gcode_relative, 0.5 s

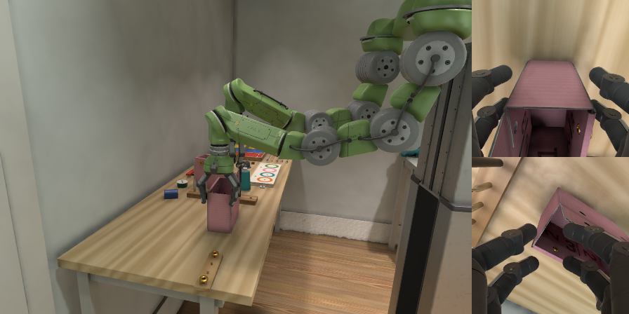R 575 -84 196, 6 -2 -100, -51 86 -4, 24, tips 19 -20 146, 18 20 146, -18 20 146, -18 -20 146. L 587 73 115, 0 0 -100, 100 -2 0, 72, tips 19 44 147, 18 -44 147, -18 -47 147, -18 46 147. Base. Camera 403 958 487, 14 -96 -25, -99 -15 2

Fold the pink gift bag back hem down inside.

T1 G91 G1 X-18.8 Y8.1 Z5.8 A-2.8 B-3.8 C19.6 S23.6
T2 G91 G1 X0.0 Y0.0 Z0.0 A0.0 B0.0 C0.0 S72.6
T2 M100 (middle) 0.0 1.1 -0.1
T2 M100 (ring) 0.0 -1.1 0.0
